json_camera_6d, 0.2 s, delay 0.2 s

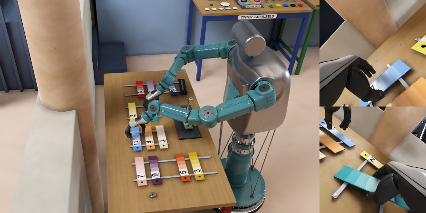R -48 18 2131, 0 87 50, -99 7 -13, 22, tips 15 28 123, 21 66 125, 4 66 124. L -131 155 1909, -2 79 61, 99 -7 13, 50, tips 15 -14 124, 21 -79 125, 4 -79 125. Base. Camera 1333, 2 -79 -61
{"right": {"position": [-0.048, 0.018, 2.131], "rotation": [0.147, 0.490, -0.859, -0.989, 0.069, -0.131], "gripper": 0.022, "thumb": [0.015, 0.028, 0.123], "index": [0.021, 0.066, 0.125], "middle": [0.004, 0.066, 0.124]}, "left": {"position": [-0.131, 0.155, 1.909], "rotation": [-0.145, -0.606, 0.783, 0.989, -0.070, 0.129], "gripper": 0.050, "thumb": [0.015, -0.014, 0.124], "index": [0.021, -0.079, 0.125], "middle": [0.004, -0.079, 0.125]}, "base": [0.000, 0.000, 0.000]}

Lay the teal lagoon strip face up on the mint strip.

{"right": {"position": [-0.048, 0.018, 2.131], "rotation": [0.147, 0.490, -0.859, -0.989, 0.069, -0.130], "gripper": 0.030, "thumb": [0.015, 0.024, 0.124], "index": [0.022, 0.070, 0.125], "middle": [0.004, 0.070, 0.124]}, "left": {"position": [-0.131, 0.155, 1.909], "rotation": [-0.145, -0.605, 0.783, 0.989, -0.070, 0.129], "gripper": 0.050, "thumb": [0.015, -0.014, 0.124], "index": [0.021, -0.080, 0.125], "middle": [0.004, -0.079, 0.125]}, "base": [0.000, 0.000, 0.000]}
